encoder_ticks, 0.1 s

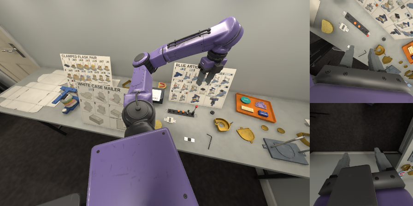R joints 124 83 85 111 -12 -152 -69, 399 -400 353, 1 0 -100, 29 96 0, 73. L joints 89 80 118 109 -13 -156 9, 415 397 334, 0 0 -100, 100 0 0, 41. Torso joints 815. Base. Head 74 52. Camera 69 73 674, 17 59 -79, 96 -27 0
3457,2991,3012,3307,1916,317,1265,73,3064,2959,3389,3291,1897,270,2146,41,815,0,0,2048,2892,2637

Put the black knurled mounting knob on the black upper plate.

3458,2991,3012,3306,1918,315,1267,73,3068,2918,3303,3246,1710,444,2214,41,814,0,0,2048,2892,2637
